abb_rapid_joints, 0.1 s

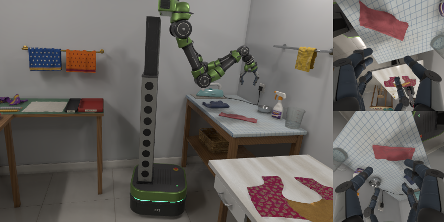R joints -9 23 111 -11 -94 -154, 607 -137 1158, 5 15 -99, -95 31 0, 69, tips 0 -44 145, 12 43 146, -12 42 146. L joints -25 34 91 -1 -85 -165, 634 -58 1158, -4 -15 -99, 97 -22 -1, 69, tips 0 44 145, 12 -43 147, -12 -42 147. Torso joints 757. Base. Camera -15 -1988 1478, 2 96 -30, 100 0 6
T_ROB_R: MoveAbsJ [-9.1,22.8,111.5,-10.8,-94.3,-154.4], vmax, fine, tool0;
T_ROB_R: g_MoveTo 69.3;
T_ROB_R: Set_thumb [0.0,-43.9,145.3];
T_ROB_R: Set_index [11.5,42.5,146.5];
T_ROB_R: Set_middle [-11.5,42.5,146.5];
T_ROB_L: MoveAbsJ [-25.1,34.4,91.3,-1.0,-85.4,-164.8], vmax, fine, tool0;
T_ROB_L: g_MoveTo 69.3;
T_ROB_L: Set_thumb [0.0,43.8,145.5];
T_ROB_L: Set_index [11.5,-42.6,146.5];
T_ROB_L: Set_middle [-11.5,-42.5,146.6];
Set_torso [757.1];
Set_base [0.0,0.0,0.0];

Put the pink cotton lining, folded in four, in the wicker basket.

T_ROB_R: MoveAbsJ [-9.0,22.7,111.5,-10.7,-94.3,-154.4], vmax, fine, tool0;
T_ROB_R: g_MoveTo 69.5;
T_ROB_R: Set_thumb [0.0,-43.8,145.3];
T_ROB_R: Set_index [11.5,42.9,146.5];
T_ROB_R: Set_middle [-11.5,42.4,146.5];
T_ROB_L: MoveAbsJ [-25.1,34.5,91.2,-1.1,-85.4,-164.7], vmax, fine, tool0;
T_ROB_L: g_MoveTo 69.5;
T_ROB_L: Set_thumb [0.0,43.5,145.5];
T_ROB_L: Set_index [11.5,-42.4,146.5];
T_ROB_L: Set_middle [-11.5,-42.3,146.7];
Set_base [-9.6,53.2,-2.7];
